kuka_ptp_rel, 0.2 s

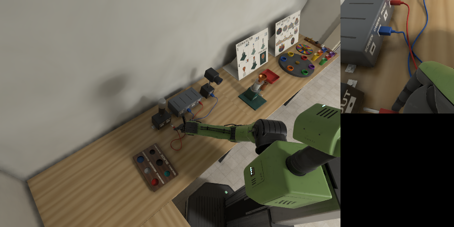R joints -2 27 115 -105 158, 434 -373 51, 68 -10 -73, -63 -60 -50, 2, tips 15 34 124, 16 58 126, 7 45 65, -10 42 57. Torso joints 773. Base. Camera 474 263 1130, 1 -57 -82, -99 -11 6

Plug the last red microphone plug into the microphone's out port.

PTP_REL {A1 0.90, A2 0.43, A3 -1.97, A4 1.17, A5 0.18}
GRIP(0.6)
